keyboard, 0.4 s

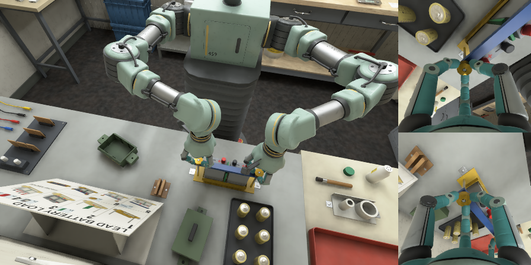R 15 643 338, 0 100 0, 98 0 21, 21, tips 0 -21 146, 15 10 146, -13 11 145. L 211 645 294, 0 100 0, -89 0 45, 21, tips 0 18 146, 16 -9 146, -17 -9 146. Base. Camera 776, 2 82 57, 100 -2 0

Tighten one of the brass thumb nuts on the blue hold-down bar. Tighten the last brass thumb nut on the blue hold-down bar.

R> x15 index 1 0 0 middle -1 -1 0 L> x15
